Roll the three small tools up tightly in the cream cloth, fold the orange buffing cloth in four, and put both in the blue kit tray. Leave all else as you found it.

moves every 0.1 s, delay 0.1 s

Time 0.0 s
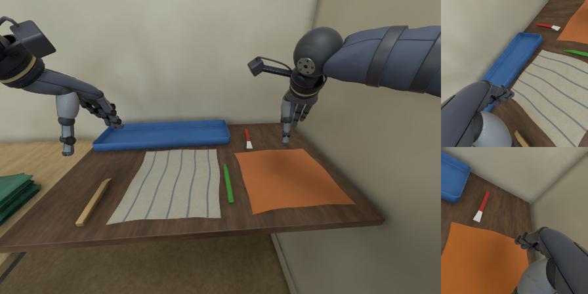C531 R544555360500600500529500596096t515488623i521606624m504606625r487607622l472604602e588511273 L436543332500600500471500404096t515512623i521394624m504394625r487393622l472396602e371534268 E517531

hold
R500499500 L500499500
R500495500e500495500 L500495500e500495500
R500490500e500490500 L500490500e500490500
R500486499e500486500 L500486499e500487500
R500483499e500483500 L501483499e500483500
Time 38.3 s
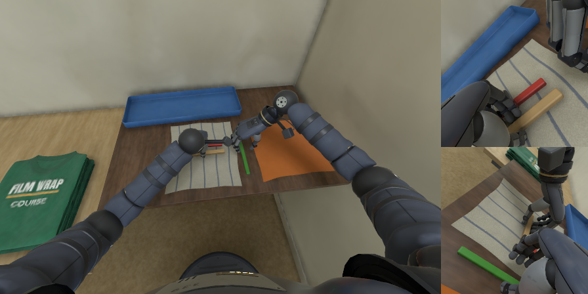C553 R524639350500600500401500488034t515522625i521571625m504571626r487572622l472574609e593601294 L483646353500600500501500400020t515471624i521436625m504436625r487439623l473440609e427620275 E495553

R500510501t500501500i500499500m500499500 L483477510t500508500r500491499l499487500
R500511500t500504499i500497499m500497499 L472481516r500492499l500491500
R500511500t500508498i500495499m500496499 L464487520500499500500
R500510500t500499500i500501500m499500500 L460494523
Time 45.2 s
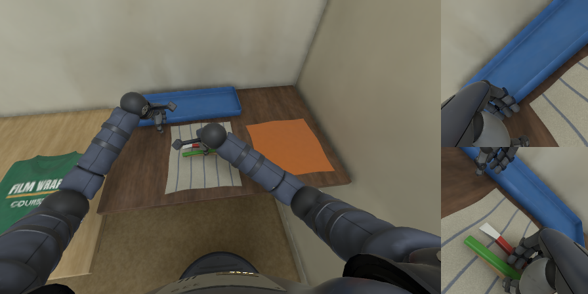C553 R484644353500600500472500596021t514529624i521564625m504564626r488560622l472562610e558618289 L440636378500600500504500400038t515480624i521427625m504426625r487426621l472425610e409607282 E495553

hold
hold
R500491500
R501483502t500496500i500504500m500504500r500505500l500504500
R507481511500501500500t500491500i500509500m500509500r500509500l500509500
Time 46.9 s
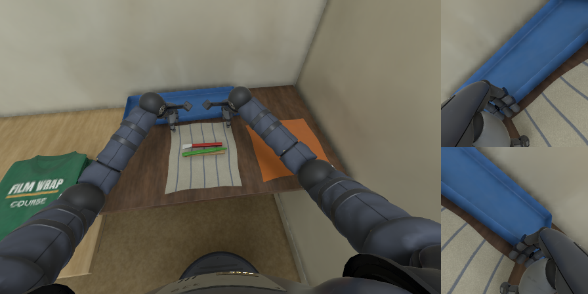C553 R507639387500600500483500599038t515521624i521573625m504574626r488573621l472575610e562605302 L452639382500600500503500400038t515480624i521427625m504426625r487426621l472425610e417607286 E495553

hold
R500502499 L500501500
R499507499 L500507499
R499513498 L499513499
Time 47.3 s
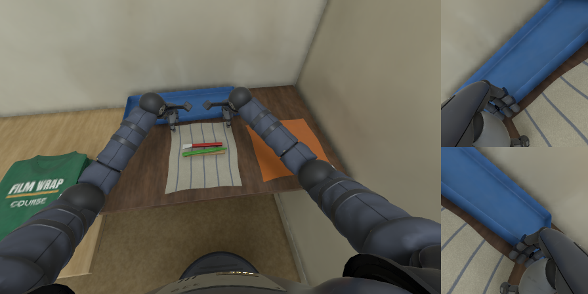C553 R507639387500600500483500599038t515521624i521573625m504574626r488573621l472575610e562605302 L452639382500600500503500400038t515480624i521427625m504426625r487426621l472425610e417607286 E495553

R499517498 L499517499
R499517498 L499517499
R499514499 L500514500
R500510500 L501509500
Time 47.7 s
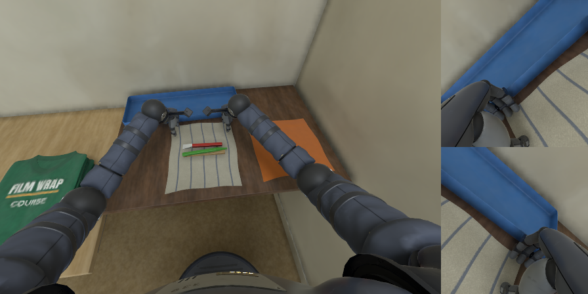C553 R507646386500600500483500599038t515521624i521573625m504574626r488573621l472575610e561608300 L451646381500600500503500400038t515480624i521427625m504426625r487426621l472425610e418609285 E495553

R500505500 L501505500
hold
Li501500500
hold
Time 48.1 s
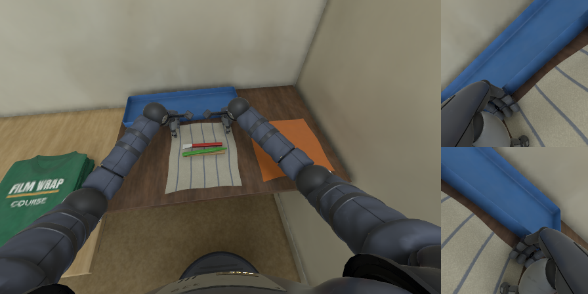C553 R506648387500600501483499599038t515521624i521573625m504573625r488573621l472575610e561608300 L451648382500600500503500400038t515480624i521427625m504427625r487426621l472425610e418609285 E495553

hold
Rt500505500i500495500m500495500r500496500l500496500 Lt500495500i500504500m500505500r500504500l500503500
hold
Ri500495500m500495500r500496500l501496500 Li500504500m500505500r500504500l500504500
Rt500504500i500495500m500495500r500496500l501495500 Lt500496500i500504500m500505500r500504500l500504500
Rt500504500i500495500m500495500r500496500l500495500 Lt500496500i500504500m500505500r500504500l500505500
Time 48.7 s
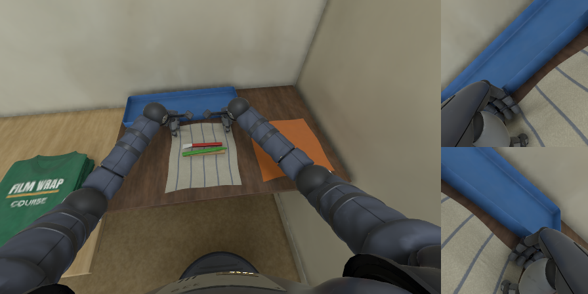C553 R506648387500600500483500599029t515524624i521569625m504569625r488569621l472572610e561608300 L451648382500600500503500400030t515477624i521431625m504431625r487430621l472428610e418609285 E495553

Rt500504500i500495500m500495500r500496500l500495500 Lt500496500i500504500m500505500r500504500l500505500
Rt500504500i500494500m500495500r500496500l500495500 Lt500495500i500504500m500505500r500504500l500506500
Rt500505500i500494500m500495500r500496500l500494500 Lt500495500i500504500m500505500r500504500l500506500
Rt500505500i500494500m500495500r500496500l500494500 Lt500495500i500504500m500505500r500504500l500506500
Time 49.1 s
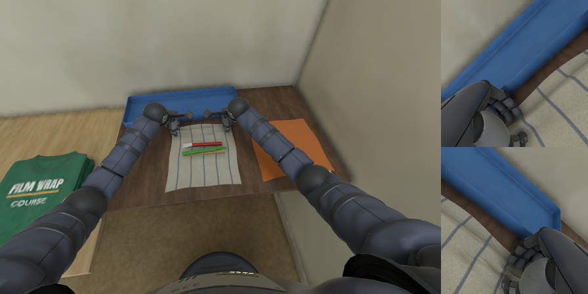C553 R506648387500600500483500599020t515528624i521562626m504562625r488564621l472565610e561608300 L451648382500600500503500400022t515473624i521436625m504437625r487435621l472434610e418609285 E495553

Rt500505500i500494500m500495500r500496500l500494500 Lt501495500i500504500m500505500r500504500l500506500
Rt500505500i500494500m500495500r500496500l500494500 Lt501495500i500504500m500505500r500504500l500507499
Rt500505500i500494500m500495500r500496500l500494500 Lt500494500i500504500m500505500r500504500l501507499
Rt500506500i500494499m500495500r500496500l500494500 Lt500494500i500504500m500505500r500504500l501506500
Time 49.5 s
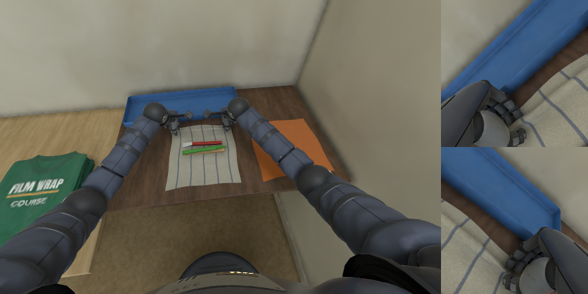C553 R506648387500600500483500599009t515532625i521556626m504557625r488560621l472558610e561608300 L451648382500600500503500400012t515469625i521440625m504443625r487439621l472441610e418609285 E495553

Rt500506500i500493498m500495500r500496500l500494499 L499503500t500494500i500504500m500505500r500504500l500505500
Rt500506500m500495500r500496500 Lt500494500i500505500m500505500r500505500l500505500
Rt500503499i500498500m500499500r500494500l501497500 Lt500494500i500505500m500505500r500505500l500503500
Rt501514495i499492497m500496498r500493500 Lt500492500i500505500r500505500
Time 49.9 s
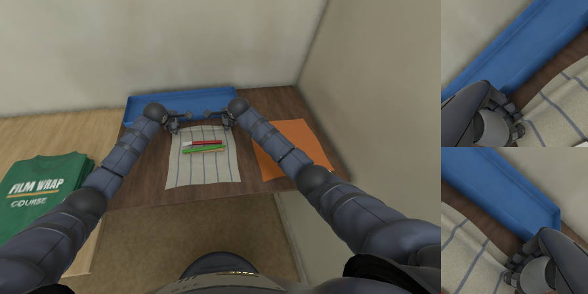C553 R506648387500600500483500599000t515537625i521551626m504551626r488554621l472550609e561608300 L451648382500600500503500400000t515463625i521446625m504449626r487445621l472450609e418609285 E495553

Rt502523491i498487495m501493497 Lt500497499i500506499r500505500
R501503500t503530487i498484493m501492496 Lt500491497i499504498m501504498r500505500
Lt501478493i499512496m501506497
Lt503468489i498515494m501508496
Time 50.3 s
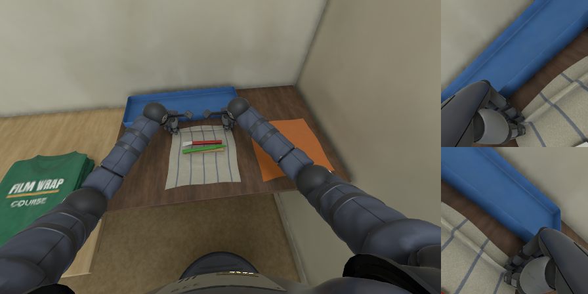C553 R506648387500600500483500599000t514537625i520550626m504550626r488548621l473549610e561608300 L451648382500600500503500400000t515463626i521449626m504451626r487452622l472451609e418609285 E495553

Lt503465486i498517493m501509495
hold
hold
hold
R501494498 L500495497
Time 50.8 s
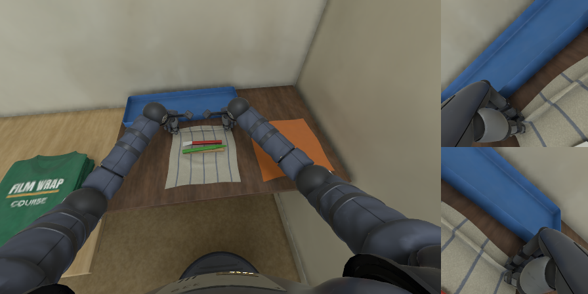C553 R506648387500600500483500599000t514537625i520551626m504550626r488547621l473549610e561608300 L451648382500600500503500400000t516460626i521448626m505451626r487453621l472451609e418609285 E495553

R502485494 L501486493
R502480490 L501481490
R502481488 L500481488
R501488492 L500488492
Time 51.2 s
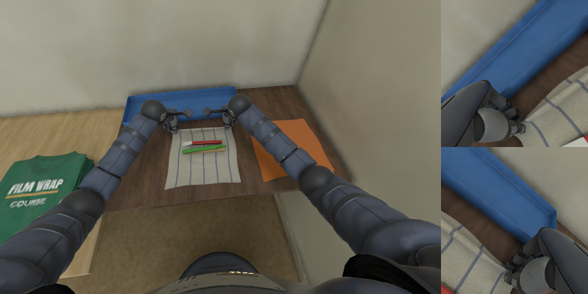C554 R507644384500600500483500599000t514537625i520551626m504550626r488547621l473549610e563608299 L452644379500600500503500400000t516460626i521448626m505451627r487453621l472451609e416609283 E495553

hold
hold
hold
hold
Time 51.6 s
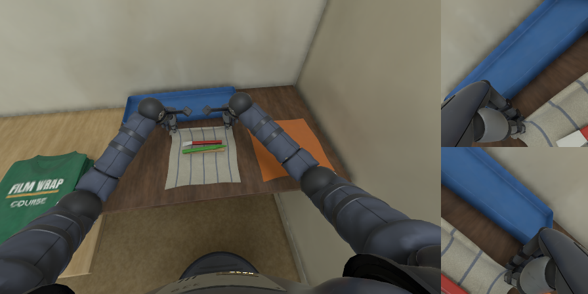C553 R507640382500600500483500599000t514537625i520551626m504550626r488547621l473549610e564608299 L452640377500600500503500400000t516460626i521448626m505451627r487453621l472451609e415609283 E495553

L500499499
hold
hold
hold
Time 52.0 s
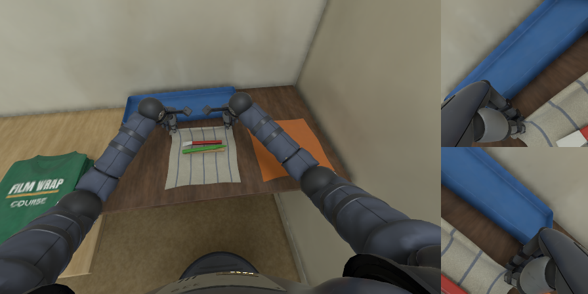C553 R507640382500600500483500599000t514537625i520551626m504550626r488547621l473549610e564608299 L452640377500600500503500400000t516460626i521448626m505451627r487453621l472451609e415609283 E495553

hold
R501494492 L501494492
R501488485 L501488485
R502484480 L501484480
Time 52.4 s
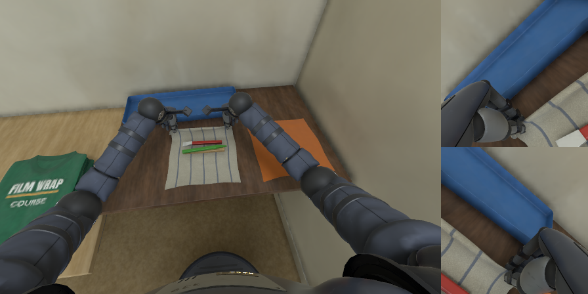C553 R507639380500600500483500599000t514537625i520551626m504550626r488547621l473549610e565609298 L452639375500600500503500400000t516460626i521448626m505451627r487453621l472451609e415610282 E495553

R503482476 L502482476
R504485470e513504492 L503485470e487502488
R504489465e514506489 L504489465
R503500463e513510484 L504499463
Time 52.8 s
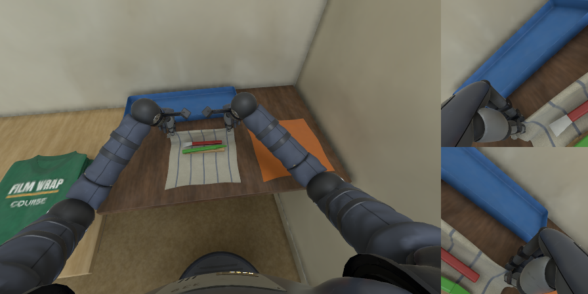C553 R508632370500600501483499599000t514537625i520551626m504550626r488547621l473549610e569611295 L453632365500600500503500400000t516460626i521448626m505451626r487453621l472451609e410611278 E495553

R503510464 L504510464
R503518471 L503519471
R502523479 L502523480
R501523487 L501523487
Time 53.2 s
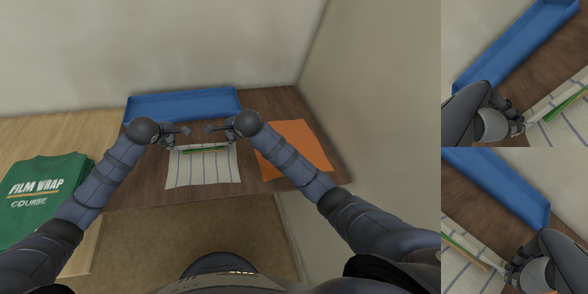C553 R509635355500600501483499599000t514537625i520551626m504550626r488547621l473549610e575616287 L454635350500600500503500400000t516460626i521448626m505451627r487453621l472451609e406616268 E495553

R501521493 L501521492
R501517496 L500517496
R500513498t504529488 L500512498
R500507498t503521492i500490496m500498498r499504501l499504500 L500507498t501477491i499511496m499504497r500495501l499496500
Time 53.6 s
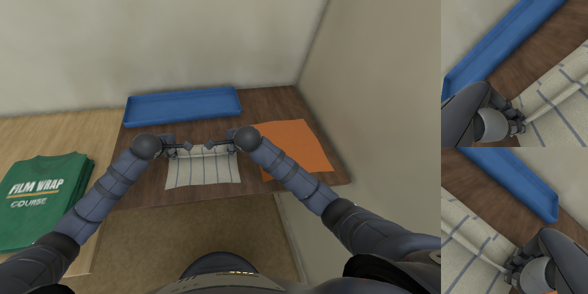C553 R510644351500600500483500599000t514537625i520551626m504550626r488547621l473549610e577620281 L455644346500600500503500400000t516460626i521448626m505451627r487453621l472451609e405618262 E495553

R500502498t501505497i501504499m500507499r500507500l498514501 L500502498t500496497i500496500m499493499r500488501l499490501
R501499498t501493499i500512499m500513499r500519502l500513500 L500500498t499509498i499490499m499490498r500484500l500485500
R501499497t500490500i500513499m500513500r500514501l500510500 L501500497t499511498i499487499m500485499l501487500
R500500497t500489501i500511500r500508499l501506499 L501500497t499512499i499487499r500493499
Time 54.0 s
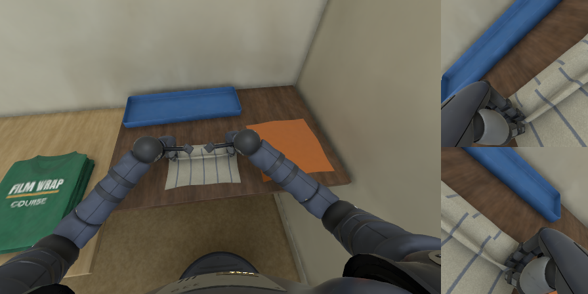C553 R510646350500600500483500599002t515539623i521555625m504556625r487556622l471560610e577620280 L455646345500600500503500400001t516461625i521445627m504445625r487443622l471442610e405619260 E495553

R500500498t500495501i500504501m500503501r500502499l500505499 L500500497t500505500i500494500m500495501r500497500l500496500
Rt500499500 Li501500500
R500500499i500499500l500502500
Li500501500
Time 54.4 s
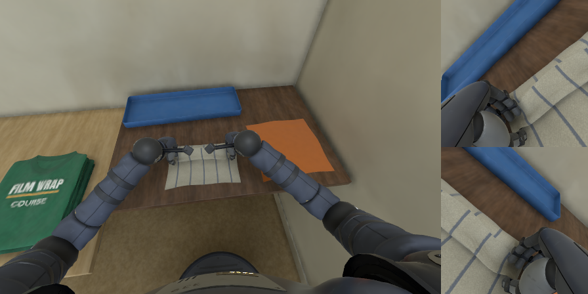C553 R510646349500600500483500599021t515529625i521565626m504565626r487565622l472566609e578620280 L455646344500600500503500400021t515471624i521435626m504435625r487436622l472433610e405619260 E495553

R500500500
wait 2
R500491500 L501491500
R500482498t500496500i500504500m500504500r500504500l500504500 L501482498t500504500i500496500m500496500r500495500l501496500
R501480488t500491500i500509500m500509500r500509500l500509500 L501479488t500509500i500491500m500491500r500491500l501491500
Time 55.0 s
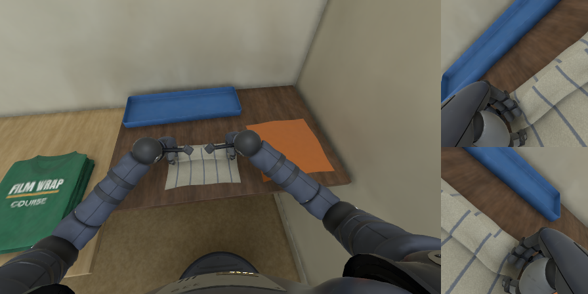C553 R510645349500600500483500599020t515529624i521564625m504565626r487565622l472567609e577620280 L455645344500600500503500400020t515471624i521435626m504436626r487435622l472433610e405619260 E495553

R502482475499501500500 L502482476
R503490465e508504489 L503490465500501500500
R503498461500501499500e511506483 L503498460
R503505466e509506482 L503505466
